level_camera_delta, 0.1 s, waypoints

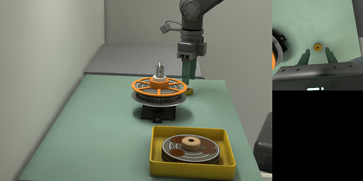R 168 388 1177, 0 100 0, 42 0 91, 50. Camera 441, 1 34 94, 100 -2 0

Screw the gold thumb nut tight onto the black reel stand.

R500500500500500500500
